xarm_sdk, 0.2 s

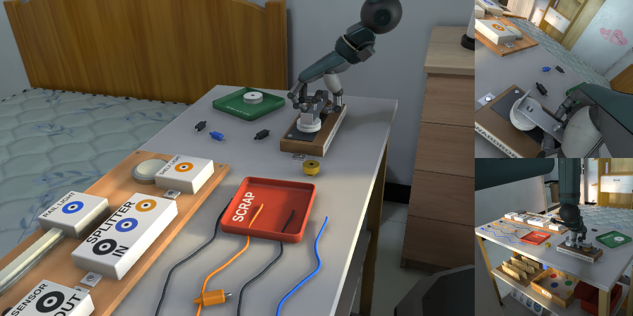R 505 52 44, 2 14 -99, 99 -12 0, 22, tips 17 21 106, 17 73 108, 6 43 74. Camera 392 922 447, 28 -82 -50, -96 -28 -8
arm.set_servo_cartesian([505.3, 51.7, 43.8, 179.9, -8.3, 82.9])
arm.set_gripper_position(191)
arm.move_thumb(16.8, 21.5, 106.4)
arm.move_index(16.5, 72.6, 107.8)
arm.move_middle(6.0, 43.3, 74.0)

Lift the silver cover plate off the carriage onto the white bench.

arm.set_servo_cartesian([505.6, 51.5, 44.2, 179.9, -8.3, 82.9])
arm.set_gripper_position(173)
arm.move_thumb(16.9, 24.4, 106.3)
arm.move_index(17.0, 69.7, 107.9)
arm.move_middle(5.6, 43.5, 73.7)
